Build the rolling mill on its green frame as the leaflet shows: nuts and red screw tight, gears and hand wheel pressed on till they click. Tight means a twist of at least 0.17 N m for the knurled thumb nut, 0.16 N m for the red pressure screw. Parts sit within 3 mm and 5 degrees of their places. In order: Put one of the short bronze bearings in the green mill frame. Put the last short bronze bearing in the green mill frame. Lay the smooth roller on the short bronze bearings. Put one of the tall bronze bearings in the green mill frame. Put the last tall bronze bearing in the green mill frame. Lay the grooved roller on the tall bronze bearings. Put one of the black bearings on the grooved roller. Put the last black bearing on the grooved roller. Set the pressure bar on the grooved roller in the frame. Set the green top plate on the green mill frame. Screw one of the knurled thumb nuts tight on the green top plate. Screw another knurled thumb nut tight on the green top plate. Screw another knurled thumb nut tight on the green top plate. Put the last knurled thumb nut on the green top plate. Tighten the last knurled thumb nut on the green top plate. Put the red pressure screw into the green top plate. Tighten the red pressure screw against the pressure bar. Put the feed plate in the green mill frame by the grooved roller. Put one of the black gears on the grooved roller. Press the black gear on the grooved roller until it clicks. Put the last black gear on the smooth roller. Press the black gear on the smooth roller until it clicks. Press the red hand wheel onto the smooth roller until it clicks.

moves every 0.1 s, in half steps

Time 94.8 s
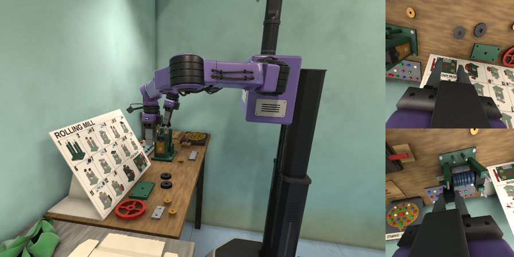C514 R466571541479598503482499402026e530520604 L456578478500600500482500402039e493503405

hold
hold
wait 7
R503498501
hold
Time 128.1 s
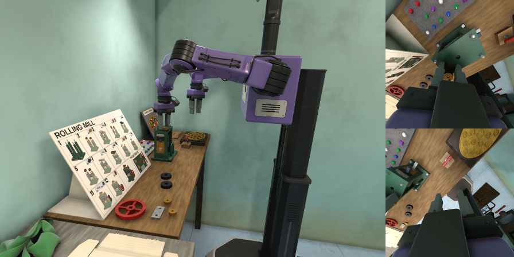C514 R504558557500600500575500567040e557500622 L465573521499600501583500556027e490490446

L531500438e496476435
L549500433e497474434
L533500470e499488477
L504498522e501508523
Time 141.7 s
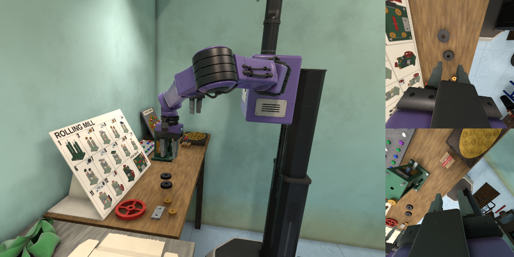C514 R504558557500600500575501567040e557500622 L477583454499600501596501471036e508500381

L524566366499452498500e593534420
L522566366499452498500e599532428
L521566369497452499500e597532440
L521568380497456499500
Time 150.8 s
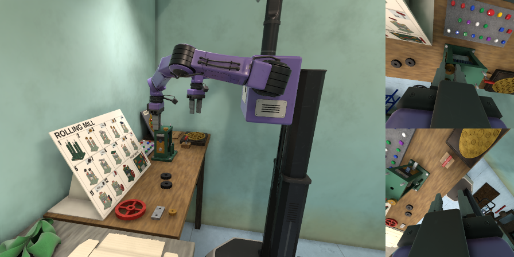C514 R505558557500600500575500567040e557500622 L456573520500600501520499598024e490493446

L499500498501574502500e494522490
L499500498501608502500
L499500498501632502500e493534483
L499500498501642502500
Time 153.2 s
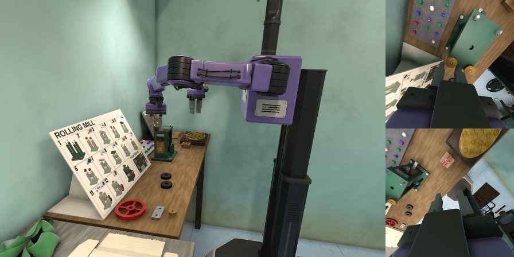C514 R504558556500600500575500567040e557500622 L457573515499600502599500510027e488502438

L503500568e508508570
L489500582e513520587
L487500542
L486498482
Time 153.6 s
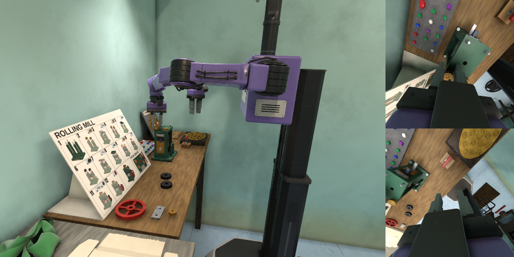C514 R504559557500600499575501567040e557500622 L455573524500600501599500510027e489503448

L498500430
L512500416
L515500457e494492457
L514500518e501504514
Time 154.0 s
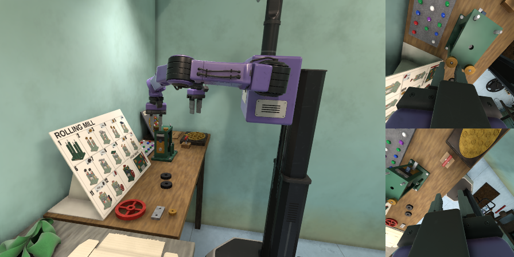C514 R504558556500600500575500567040e557501622 L457573515500600502599500510027e488501437

L504500569
L490498584
L484498541
L486500482
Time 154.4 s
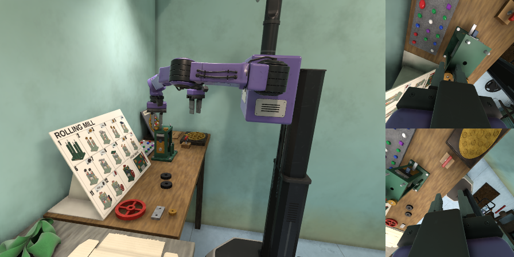C514 R504559557500600499575501567040e557500622 L455573524500600501599500510027e489503448

L498500430e488494432
L512500416e487492415
L515500457e494494453
L514500518e501502514
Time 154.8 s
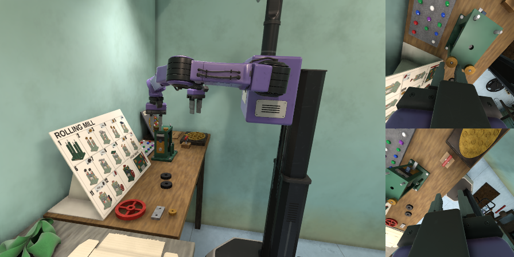C514 R504558556500600500575500567040e557501622 L457573515500600502599500510027e488502437

L504500569
L488500582
L486498540
L486498480
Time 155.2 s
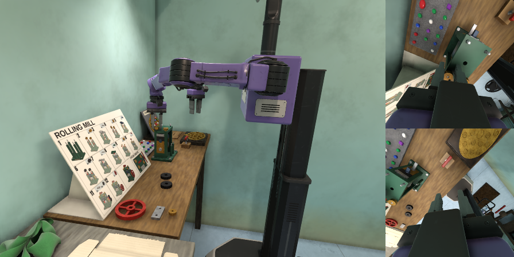C514 R504559557500600499575501567040e557500622 L455573524500600501599500510027e489503448

L498500430e488496427
L512500416
L515500457
L516500517
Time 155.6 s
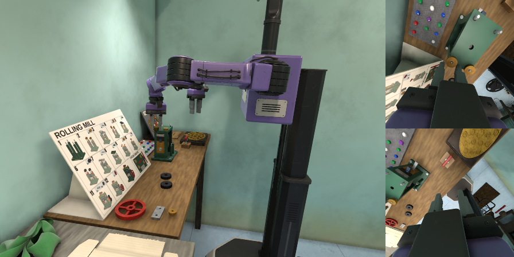C514 R504558556500600500575500567040e557500622 L457573514500600502599500510027e488502437

L502500570
L488498584
L484498541e507512549
L486500482e498504484
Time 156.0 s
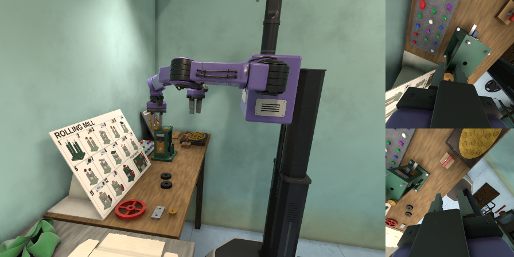C514 R505559557500600499575501567040e557500622 L455573524500600501599500510027e489503448

L498500430e488496432
L512500416e487490415
L515500457e494494453
L516500517
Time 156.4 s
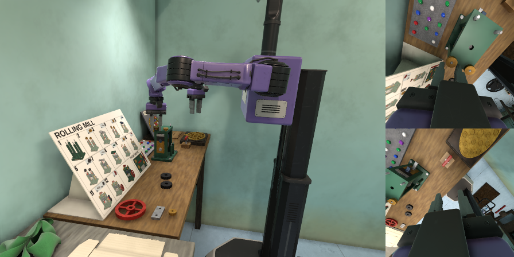C514 R504558556500600500575500567040e557501622 L457573515500600502599500510027e488502438

L504500569
L488498582
L484498541
L486498480e496506484
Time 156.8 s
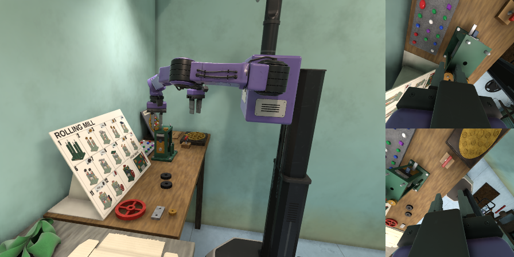C514 R505559557500600499575501567040e557500622 L455573524500600501599500510027e489503448

L498500430
L512500416
L511500457
L508500510
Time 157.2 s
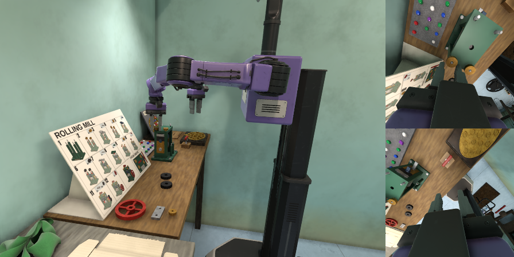C514 R504558556500600500575500567040e557500622 L456573515500600502599500510027e488502438

L505500539
hold
L502500516
hold
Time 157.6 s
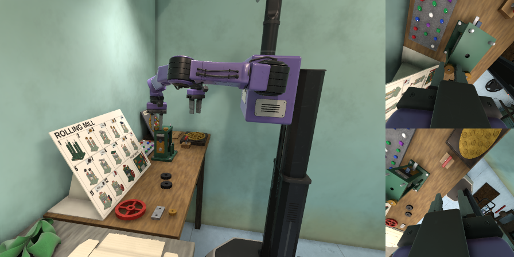C514 R504559557500600499575501567040e557500622 L456573520500600501599500510027e488502442

hold
hold
hold
L507500501
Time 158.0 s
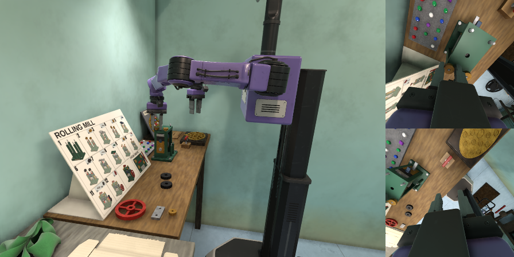C514 R504558557500600500575500567040e557500622 L456573519499600501599500510027e488502442

L509500507
L501498530e505512528
L492498550
L486498525
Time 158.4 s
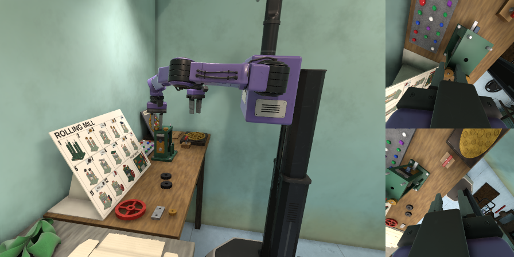C514 R504558556500600500575500567040e557500622 L456573522500600502599500510027e489503446

L487500477
L499502432
L512502418e489488412
L516500455e494494453
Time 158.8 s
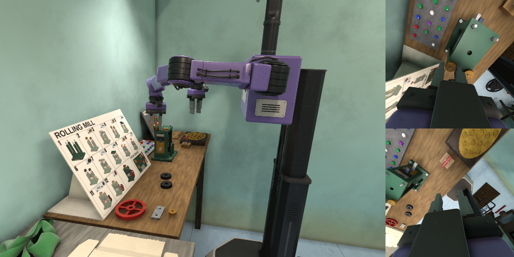C514 R505558557500600499575501566040e557500622 L456573518500600502599500510027e488502440

L515500516e501502514
L503498568e509510570
L488498584
L485500543
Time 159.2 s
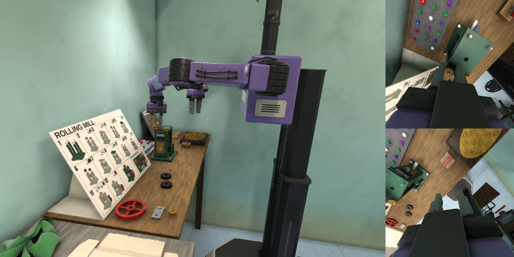C514 R504558557500600500575500567040e557500622 L456573524500600501599500510027e489503445

L486500482
L497500428e488494427
L512500416
L515500457
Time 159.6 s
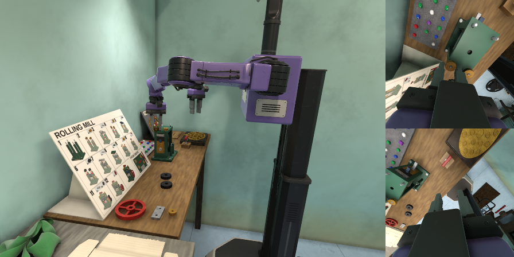C514 R505558557500600500575501567040e557500622 L456573516499600502599500510027e488502440

L514500518
L503500568
L488498582
L486498540e507512545
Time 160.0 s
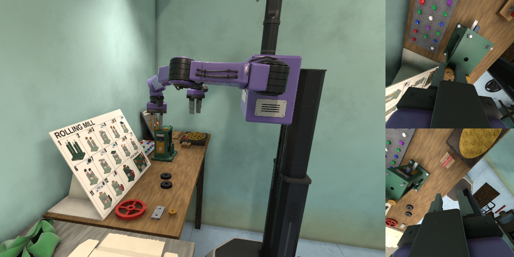C514 R504558557500600500575500567040e557500622 L456573524500600501599500510027e489502445

L486498480e497506482
L498500430e488496432
L512500416e487490415
L511500457e494494457
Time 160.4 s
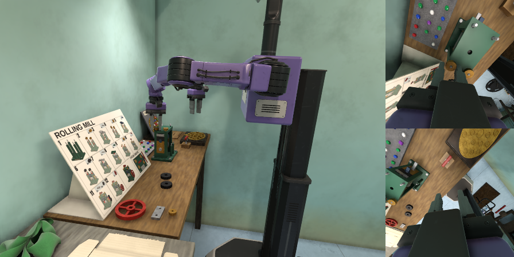C514 R505558557500600500575501567040e557501622 L456573515500600502599500510027e488502440

L507500512
L503500540
L496500534498502501485
L497500514498514501500
